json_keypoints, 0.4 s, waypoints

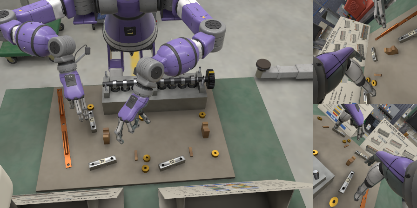R 502 -191 132, 0 0 -100, 98 21 0, 96, tips 15 -12 122, 24 106 124, 6 106 126, -10 40 66. L 626 -5 132, 22 16 -96, -57 82 1, 96, tips 15 12 123, 24 -104 125, 7 -106 125, -10 -40 66. Base. Camera 1259 4 1001, -65 7 -76, 9 100 1
{"right": {"points": [501.7, -191.2, 251.5, 445.1, -203.6, 131.5, 558.4, -178.7, 131.5], "thumb": [14.7, -12.5, 122.5], "index": [23.9, 105.8, 124.3], "middle": [6.3, 105.8, 125.7], "ring": [-9.9, 40.2, 65.7]}, "left": {"points": [599.7, -24.8, 247.4, 592.7, 42.2, 132.4, 659.2, -52.9, 131.5], "thumb": [15.4, 12.4, 122.9], "index": [23.6, -104.0, 124.9], "middle": [6.7, -105.7, 125.3], "ring": [-9.8, -40.1, 65.9]}, "base": [0.0, 0.0, 0.000]}

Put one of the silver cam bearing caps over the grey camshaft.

{"right": {"points": [495.1, -167.7, 190.8, 438.0, -179.2, 70.9, 551.8, -156.3, 70.7], "thumb": [14.8, -12.6, 123.6], "index": [23.8, 106.0, 124.5], "middle": [6.2, 106.0, 125.7], "ring": [-9.9, 40.5, 65.0]}, "left": {"points": [631.4, -136.4, 178.9, 663.5, -67.9, 69.2, 693.8, -179.8, 69.5], "thumb": [15.4, 12.5, 123.3], "index": [23.7, -105.8, 124.2], "middle": [6.6, -105.9, 125.3], "ring": [-9.8, -40.1, 65.4]}, "base": [0.0, 0.1, 0.000]}
